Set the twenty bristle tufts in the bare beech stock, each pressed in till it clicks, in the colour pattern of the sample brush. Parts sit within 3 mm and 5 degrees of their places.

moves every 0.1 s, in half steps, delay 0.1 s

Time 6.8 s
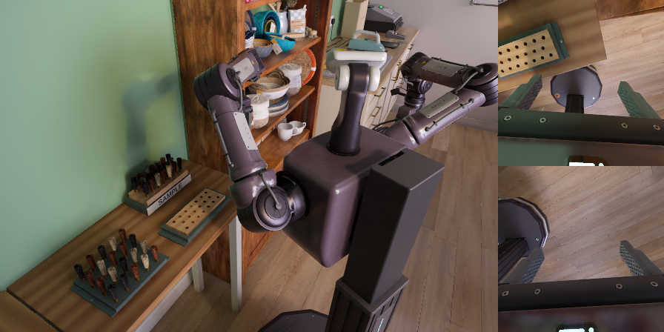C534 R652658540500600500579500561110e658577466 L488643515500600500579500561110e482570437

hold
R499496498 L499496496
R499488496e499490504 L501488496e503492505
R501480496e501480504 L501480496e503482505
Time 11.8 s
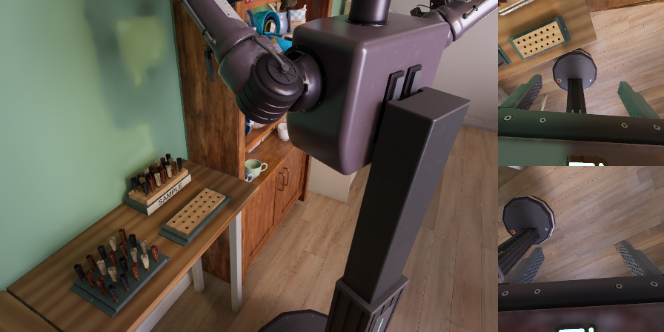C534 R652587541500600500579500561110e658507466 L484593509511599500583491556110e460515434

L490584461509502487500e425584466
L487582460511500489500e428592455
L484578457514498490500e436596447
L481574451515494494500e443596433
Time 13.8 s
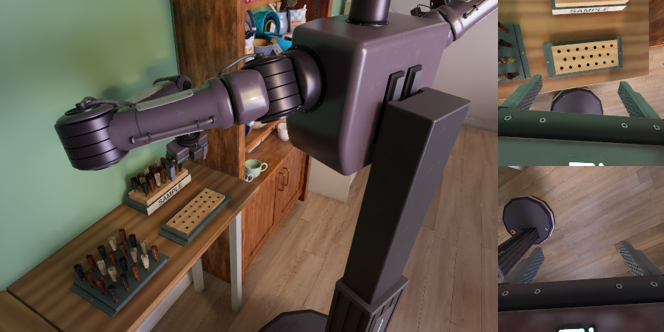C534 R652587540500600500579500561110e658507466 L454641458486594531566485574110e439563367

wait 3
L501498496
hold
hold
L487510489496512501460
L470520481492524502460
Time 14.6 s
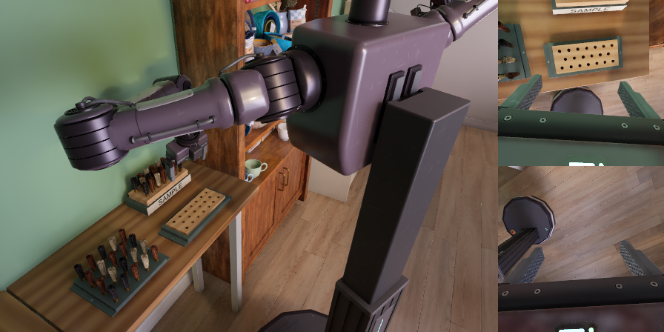C534 R652587540500600500579500561110e658507466 L454641457487594531567485573110e440563366

L455530473490536503460
L441540466488546503500
L431548460488550503500
L424552456489550505460
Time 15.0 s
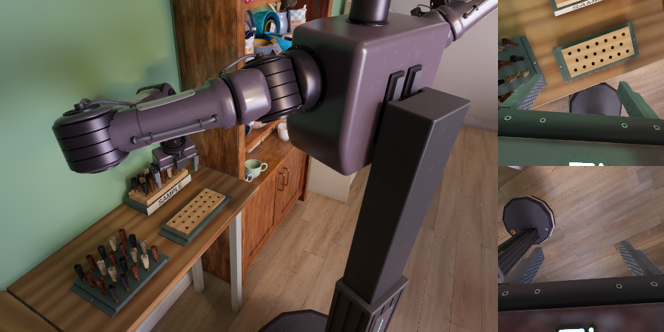C534 R652587540500600500579500561110e658507466 L443649452493596526586492551094e441562362

L422554455487550506460
L422556455486550504460
L425558460486550504472
L431564460487550506500
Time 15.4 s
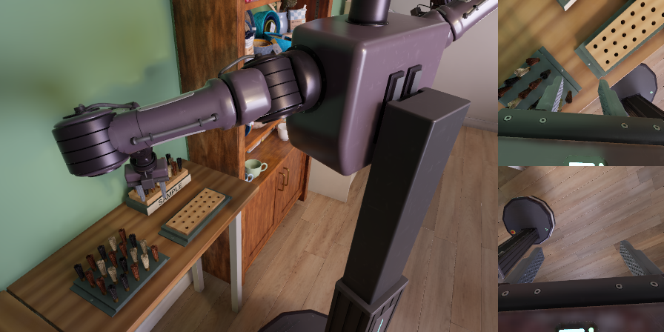C534 R652587540500600500579500561110e658507466 L426661442499598518599498516036e441564364

L441570464487550506500
L450572470487550506500
L465568476487552506500
L477556483487550506500
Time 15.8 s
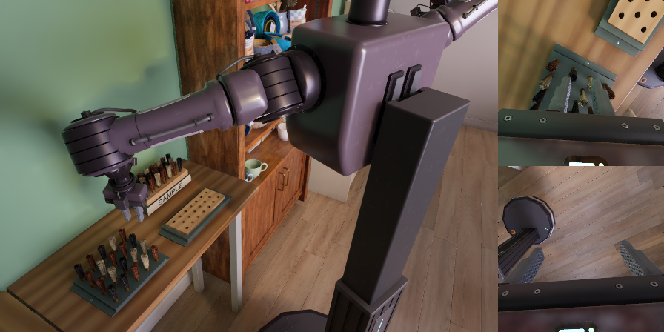C534 R652587540500600500579500561110e658507466 L413677435501600508597501477030e439571373

L485540490489540505500
L490526492493530504500
L497512495496516501500
hold
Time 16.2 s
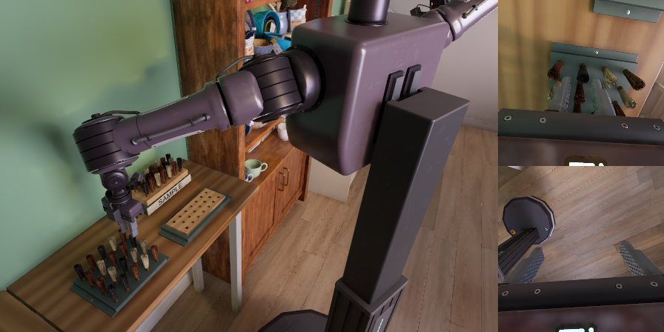C534 R652587540500600500579500561110e658507466 L410686433500600500587500451030e439574379

hold
L504512499
L506526500
L506526500
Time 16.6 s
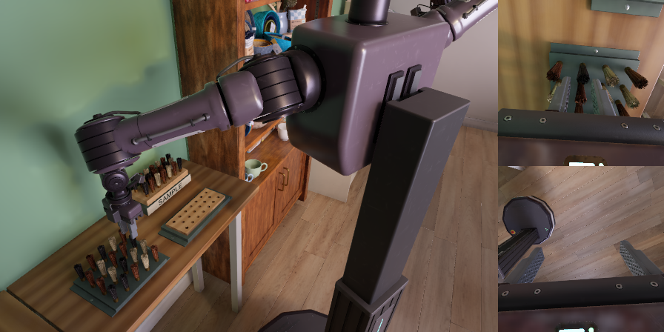C534 R652587540500600500579500561110e658507466 L410688433500600500587500451030e439576380

L501518498
L501510498
L501504498
hold
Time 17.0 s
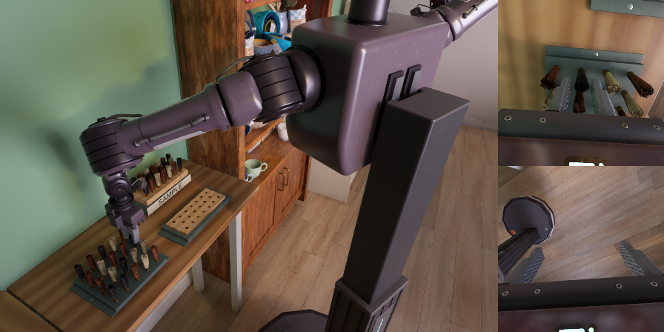C534 R652587540500600500579500561110e658507466 L411692434500600500587500451030e439577381

hold
L500500500501500502471
hold
L501498498500500500500
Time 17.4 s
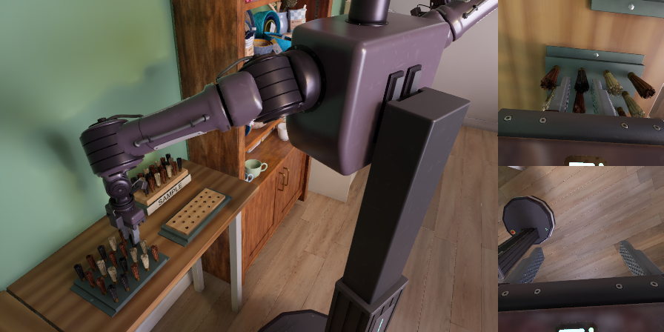C534 R652587540500600500579500561110e658507466 L411692434499600500587501451029e439577381

hold
hold
hold
L501496498
L501482498
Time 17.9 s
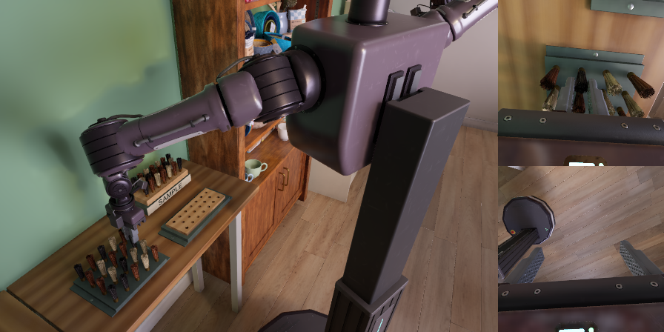C534 R652587540500600500579500561110e658507466 L411692433500600500587500451018e439577381

L502462501
L510444514
L522438529e492474500
L541460553
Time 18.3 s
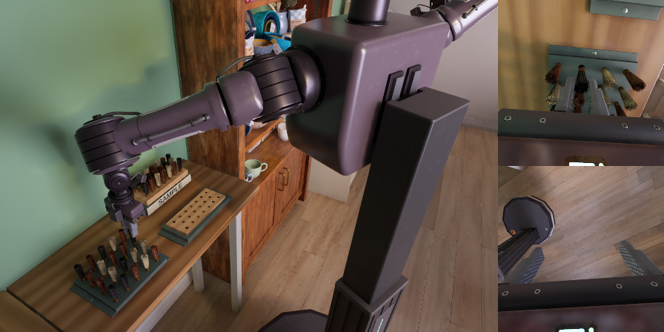C534 R652587540500600500579500561110e658507466 L412683436499600500587501451018e438572379

L556486576
L563498587
L561500587
L562502585
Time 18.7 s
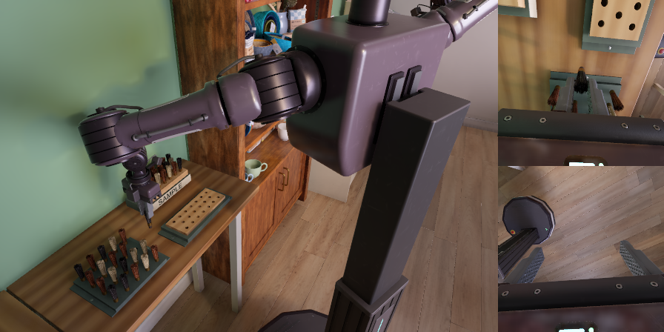C534 R652587540500600500579500561110e658507466 L424679453500600500587500451018e438576390

L562502583
L562500585
L562500585e520516584
L560502585e525512586
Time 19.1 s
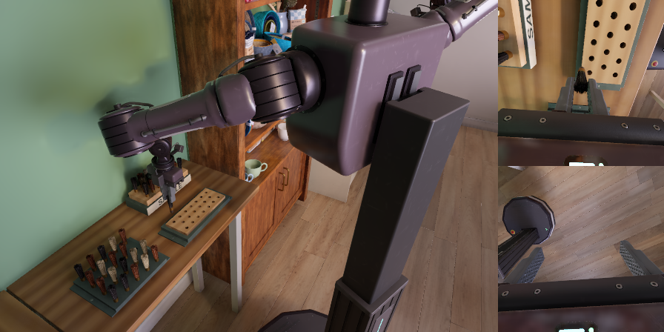C534 R652587540500600500579500561110e658507466 L438680472500600500587500451018e441580407

L558502586
L559504581
L556504576
L546504564
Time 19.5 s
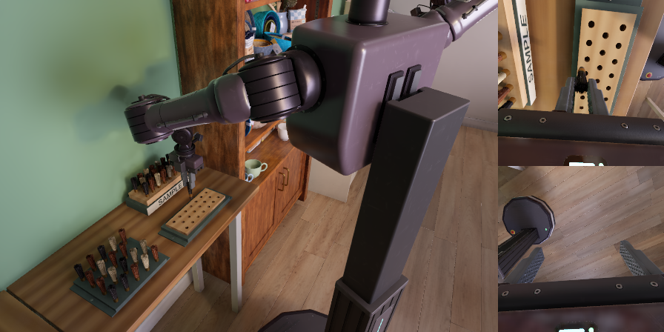C534 R652587541500600500579500561110e658507466 L451681491500600500587500451018e449583425

L536506550
L523510531
L512512515
L505506505
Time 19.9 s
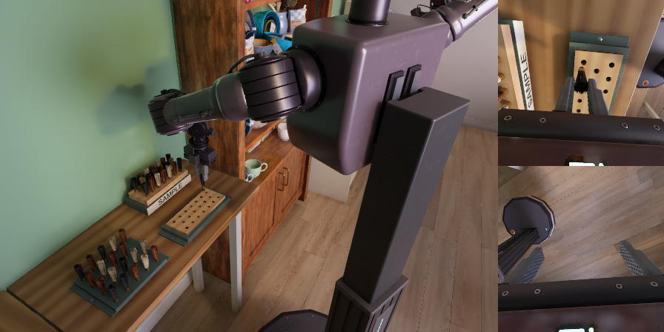C534 R652587541500600500579500561110e658507466 L458683501499600500587500451018e456585434

hold
hold
hold
L503500495
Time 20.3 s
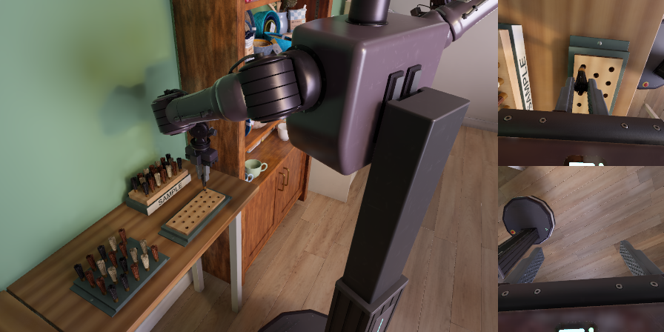C534 R652587540500600500579500561110e658507466 L459683502500600500587500451018e456585434

L505504497
L503506497
L501508496
L501510496
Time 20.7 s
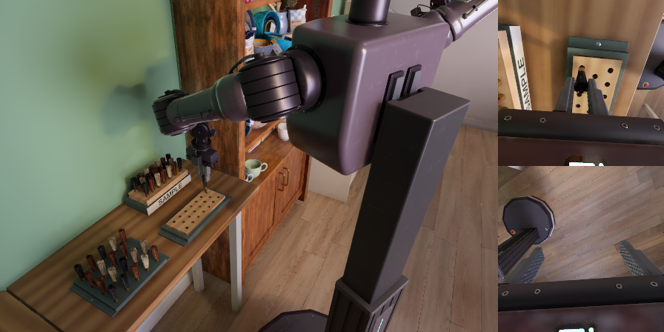C534 R652587541500600500579500561110e658507466 L459685502499600500587500451018e457586434

L501514496
L499516496
L499516498
L499518498
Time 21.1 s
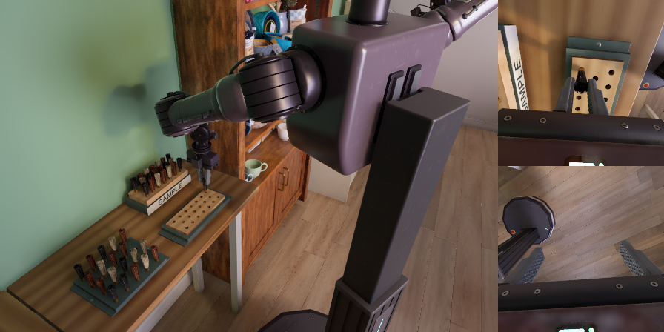C534 R652587540500600500579500561110e658507466 L459688502500600500587500451018e458587435

L499522496
L498524494
hold
hold
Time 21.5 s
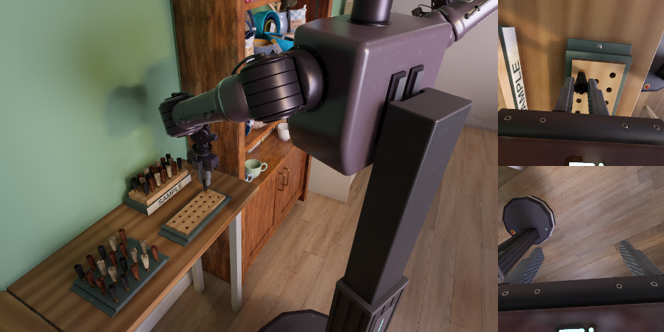C534 R653587540500600500579500561110e658507466 L460689502500600501587501451018e459587436

hold
L498508492
L498500492500500500510
L498498494500500500505
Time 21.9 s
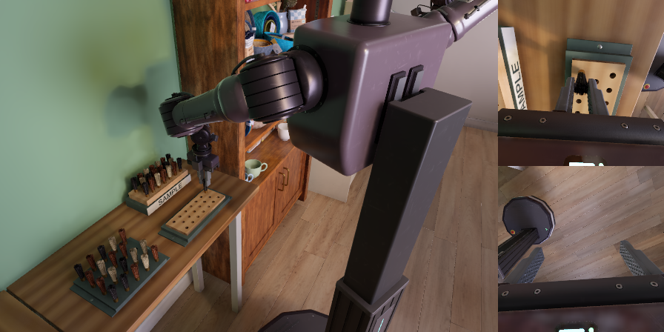C534 R652587541500600500579500561110e658507466 L460689502500600500587500451018e459588435

hold
hold
hold
hold
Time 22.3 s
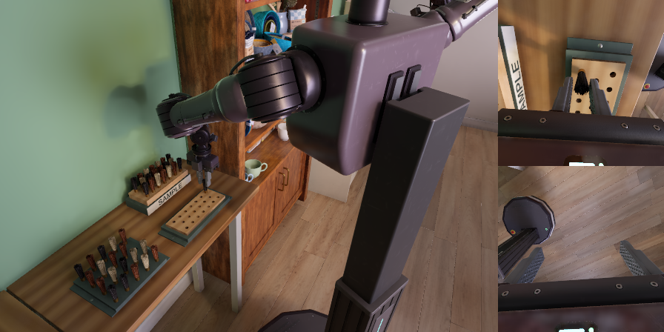C534 R652587540500600500579500561110e658507466 L459689502500600500587500451023e458588435

L501496498
L499480498
L499460496
L497438488
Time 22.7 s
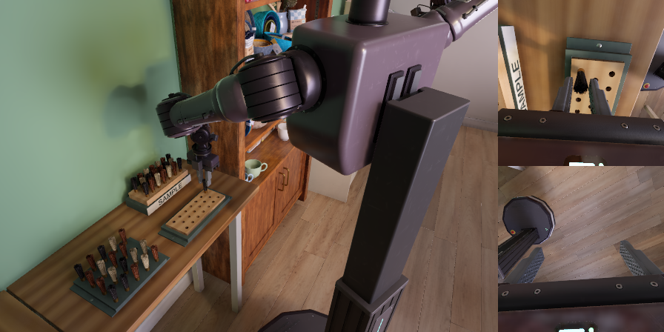C534 R652587541500600500579500561110e658507466 L459687502500600500587500451023e457586433

L490428478500500500506e465466478
L474448449
L460478422
L452498405
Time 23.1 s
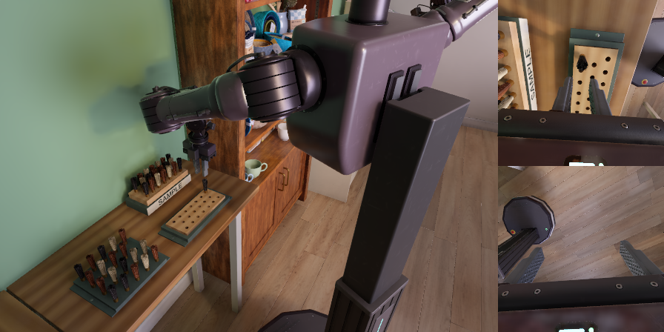C534 R652587541500600500579500561110e658507466 L456675494499600500587501451029e447581422

L449506404
L451512401
L451510403
L452510405
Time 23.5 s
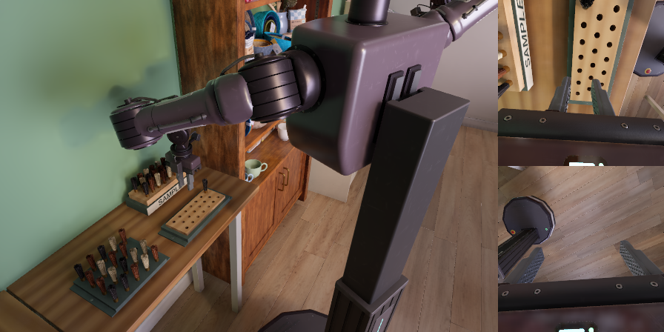C534 R652587540500600500579500561110e658507466 L444676473500600500587501451029e440579402

L452510405
L451510403
L451510403
L451510403e499474434
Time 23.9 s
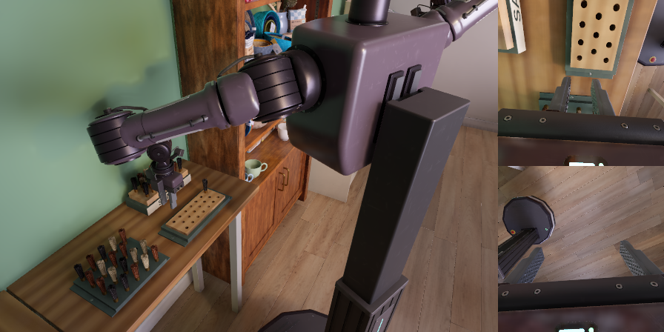C534 R652587540500600500579500561110e658507466 L433678453500600500587501451029e438576384

L450510406
L450510406
L454510405
L454510407
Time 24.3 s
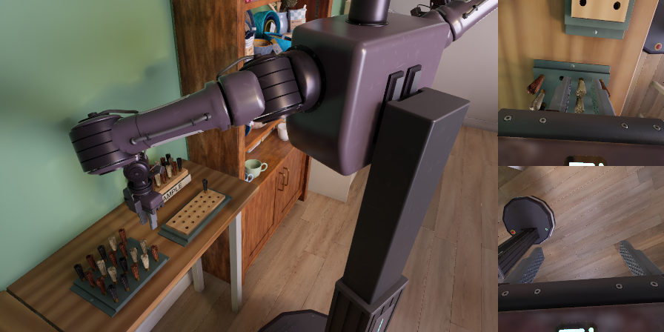C534 R652587540500600500579500561110e658507466 L422681432500600500587500451029e440570370

L456512412
L462512427
L470512444
L479514462
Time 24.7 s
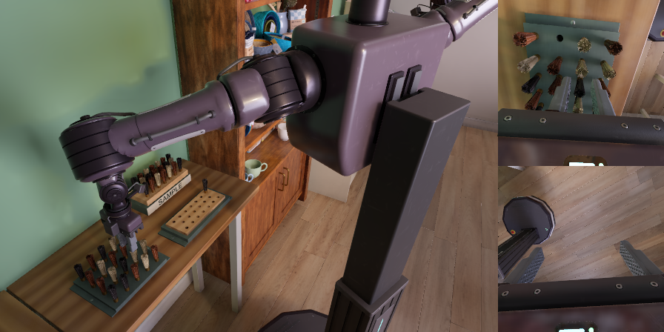C534 R652587540500600500579500561110e658507466 L413684415500600500587500451029e441567363

L489514476
L497508490
hold
hold
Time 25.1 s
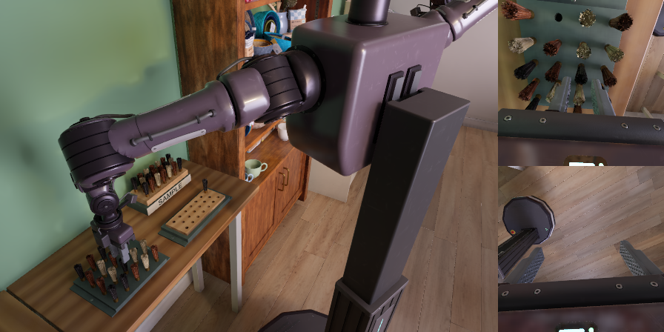C534 R652587540500600500579500561110e658507466 L411686410500600500587500451029e442568363

hold
hold
L502514499
L504526499
L504526499
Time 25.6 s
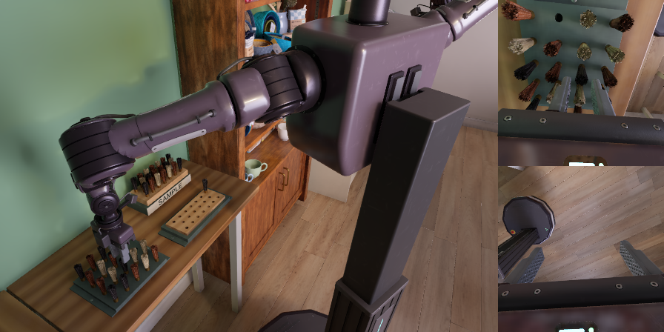C534 R652587540500600500579500561110e658507466 L411688411500600500587500451029e442569364

L502518499
L502510499
L499504498
hold
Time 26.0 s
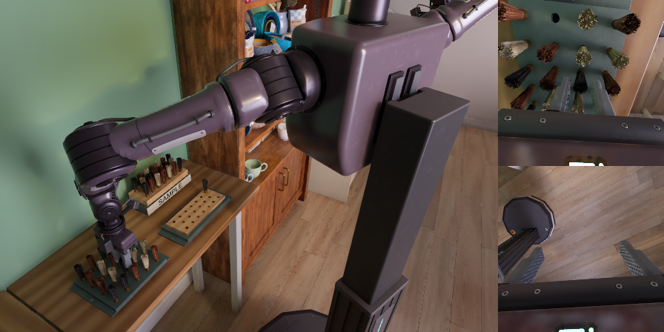C534 R652587540500600500579500561110e658507466 L411692411500600500587500451029e441571365

L502500499
L502500499500500500471
hold
hold
L502498499
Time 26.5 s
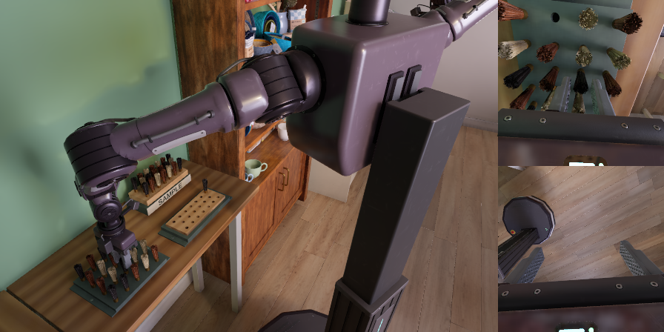C534 R652587540500600500579500561110e658507466 L411692411500600500587500451029e441571366

hold
hold
L501496498
L501480498
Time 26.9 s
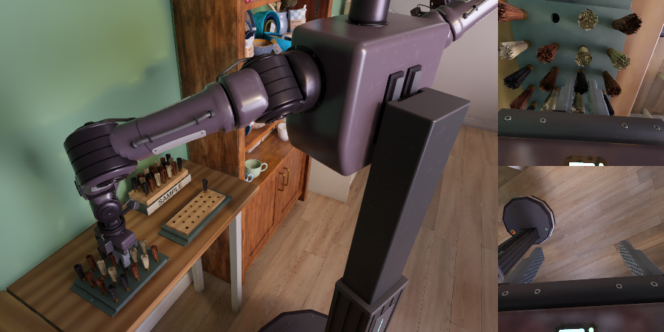C534 R652587540500600500579500561110e658507466 L411692411500600500587500451018e441571365

L500460500
L499438498
L504422499
L511414511
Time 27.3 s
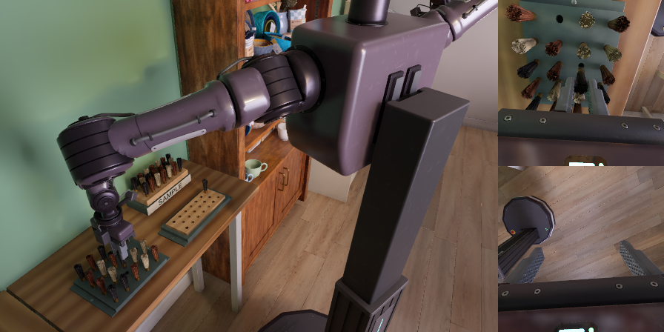C534 R652587540500600500579500561110e658507466 L411679411499600500587501451018e442565360

L522418527
L539452552
L555492572e485512535
L562512585
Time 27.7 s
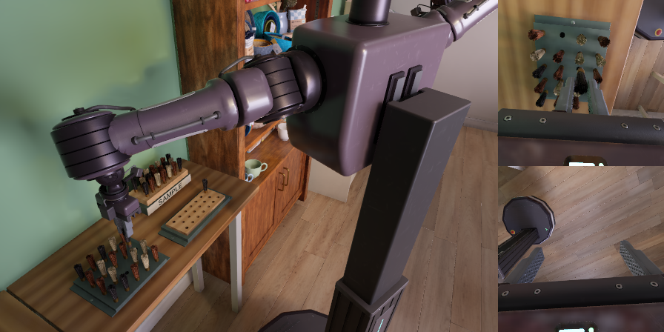C534 R652587540500600500579500561110e658507466 L421669424499600500587500451018e442563361

L560512585
L561514581
L561514581
L563512580
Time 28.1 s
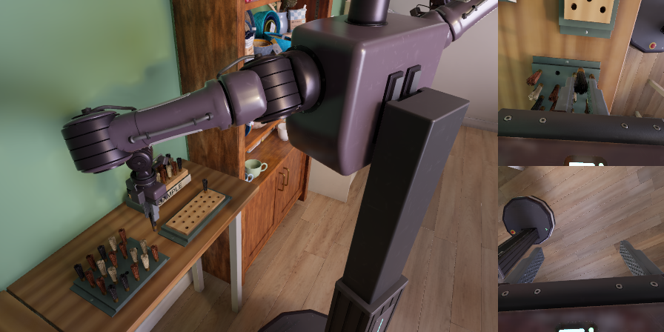C534 R652587540500600500579500561110e658507466 L432672441500600500587500451018e438570374

L562512583
L559514581
L559514581
L561512581e509524589
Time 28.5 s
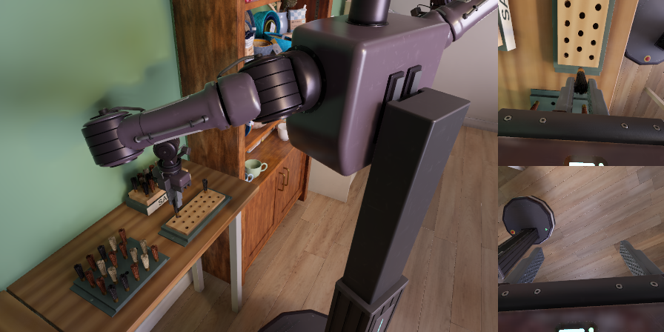C534 R652587540500600500579500561110e658507466 L446675459500600500587500451018e439578391

L562512583
L559512581
L561512579
L558514578
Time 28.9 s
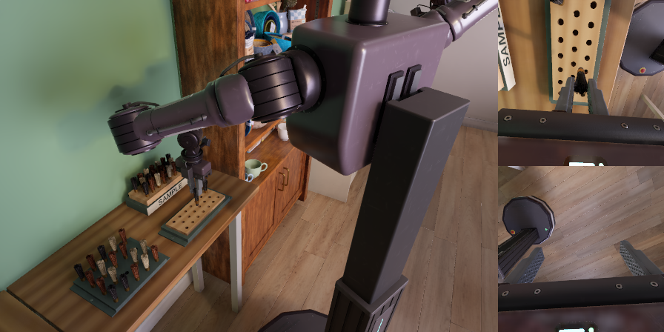C534 R652587541500600500579500561110e658507466 L460678478500600500587500451018e443583411

L553514575
L545514560
L535514546
L522516529
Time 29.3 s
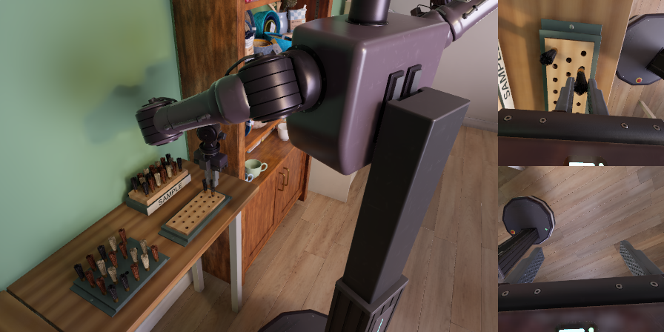C534 R652587541500600500579500561110e658507466 L470682492500600500587500451018e451587425

L512514515
hold
L501500498
hold
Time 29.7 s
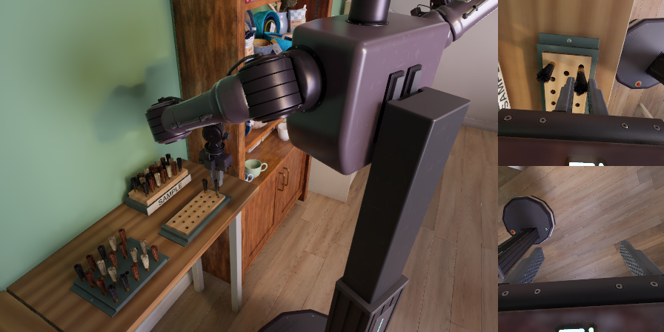C534 R652587540500600500579500561110e658507466 L472684495500600500587500451018e454588428

hold
L500506500
L502512499
L501514498
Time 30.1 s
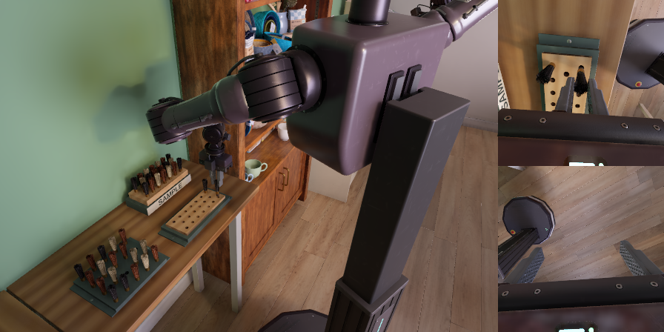C534 R652587541500600500579500561110e658507466 L472685495500600500587500451018e454588428

L499514498
L499516498
L501518496
L501520496
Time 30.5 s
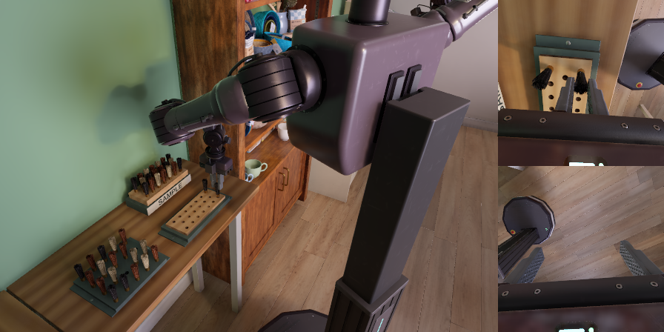C534 R652587540500600500579500561110e658507466 L472689495500600500587500451018e456590429

L499522496
L499522496
L499520496
hold
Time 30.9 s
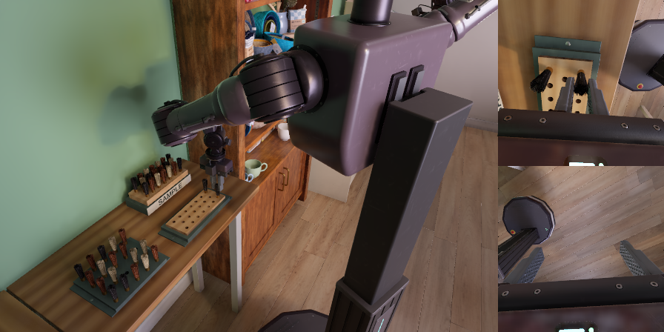C534 R652587540500600500579500561110e658507466 L472690495499600501587501451018e456590429

hold
L499508496
L499502496500500500510
L499500496500500500505
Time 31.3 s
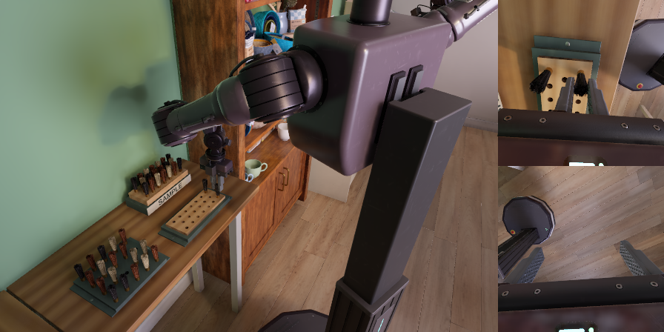C534 R652587541500600500579500561110e658507466 L472690495500600500587500451018e456590429

hold
hold
L501494496
L501480496
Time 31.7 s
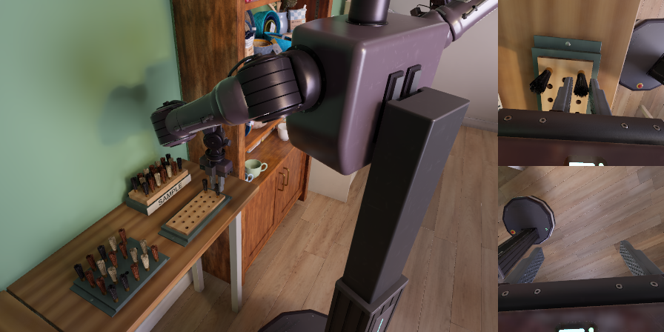C534 R652587541500600500579500561110e658507466 L472690495500600500587500451023e456590429

L499462496
L496442493e481472497
L490432484500500500506
L473446462
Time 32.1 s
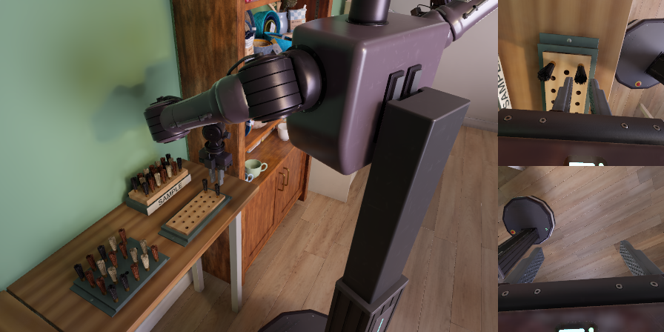C534 R652587541500600500579500561110e658507466 L471678494499600500587501451023e451585426

L456472435
L444494422
L438506417
L439510419
